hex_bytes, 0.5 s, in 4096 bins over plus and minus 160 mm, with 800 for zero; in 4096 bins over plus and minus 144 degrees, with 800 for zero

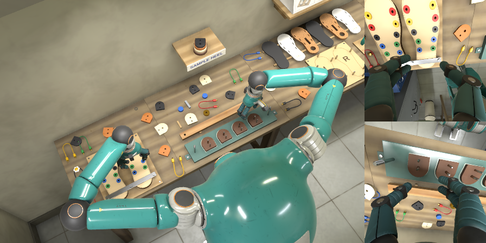R 216 1384 776, -3 100 1, -76 -2 -65, 54, tips 0 -37 146, 12 34 147, -12 34 147. L -265 1332 530, 0 100 0, 95 0 30, 59, tips 0 39 146, 12 -37 147, -12 -38 147. Base. Camera 1475, -5 88 47, 100 6 0

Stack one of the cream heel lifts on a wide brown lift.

69017282881E7C66A880380080080080080080080080080080080080080080080088C800800800800800800800800800800800800
